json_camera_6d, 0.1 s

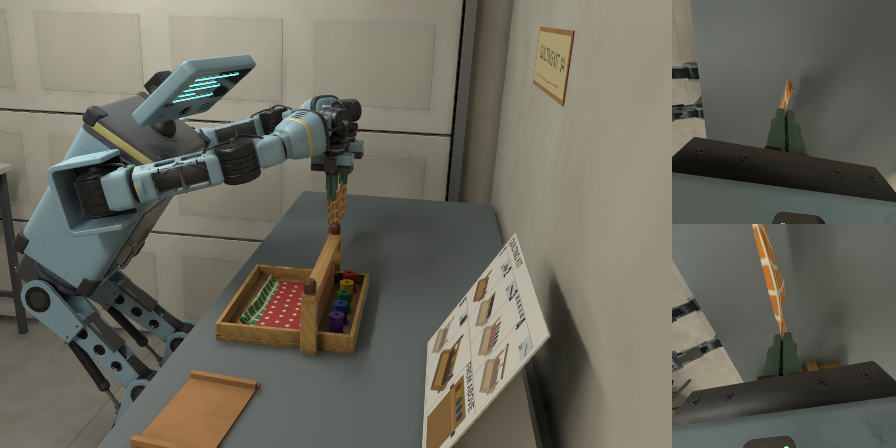R -12 -78 1749, -3 95 32, 98 8 -15, 2. L 22 -134 1914, -3 94 33, 98 9 -16, 2. Base. Camera 662, 3 -95 -32
{"right": {"position": [-0.012, -0.078, 1.749], "rotation": [0.170, -0.312, 0.935, 0.985, 0.084, -0.151], "gripper": 0.002}, "left": {"position": [0.022, -0.134, 1.914], "rotation": [0.177, -0.317, 0.932, 0.984, 0.090, -0.156], "gripper": 0.002}, "base": [0.000, 0.000, 0.000]}

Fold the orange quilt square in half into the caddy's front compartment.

{"right": {"position": [-0.012, -0.078, 1.749], "rotation": [0.170, -0.311, 0.935, 0.985, 0.084, -0.151], "gripper": 0.000}, "left": {"position": [0.022, -0.134, 1.915], "rotation": [0.177, -0.316, 0.932, 0.984, 0.090, -0.156], "gripper": 0.002}, "base": [-0.020, -0.024, 0.000]}
